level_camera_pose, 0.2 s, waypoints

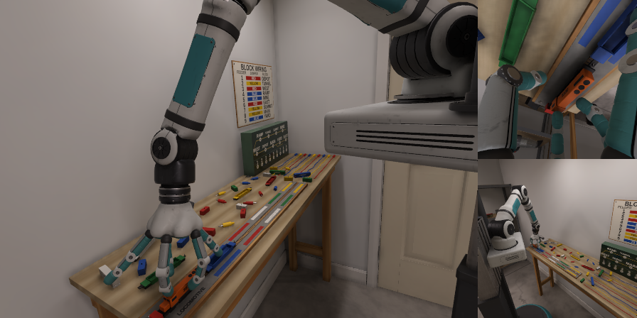R -153 325 401, -8 97 -23, 54 -15 -83, 58, tips 0 -37 146, 113 -36 129, 22 30 147, -21 30 146, -111 -36 131. Base. Camera 370, -2 24 97, 100 9 0
R462581350492597477554485417058t500500500i500500500m500500500r500500500l500500500 B500500500

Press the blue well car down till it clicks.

R462583350490596475555484418058r500500501l497499497 B500499500
